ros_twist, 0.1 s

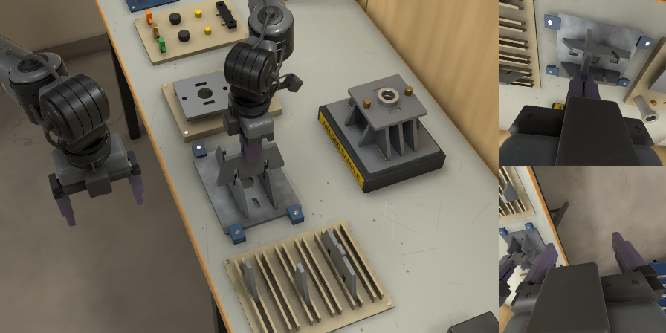R 355 -102 246, 0 0 -100, 0 -100 0, 94. L 252 176 128, 0 -1 -100, -100 0 0, 8. Base. Camera 990 -113 1070, -59 23 -78, 37 93 -1

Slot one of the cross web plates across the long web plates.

right_twist: {linear: {x: 0.000, y: 0.000, z: 0.000}, angular: {x: 0.00, y: 0.00, z: 0.00}}
right_gripper: {position: 0.094}
left_twist: {linear: {x: 0.000, y: 0.000, z: -0.114}, angular: {x: 0.00, y: 0.00, z: 0.00}}
left_gripper: {position: 0.000}
cmd_vel: {linear: {x: 0.000, y: 0.000}, angular: {z: 0.00}}
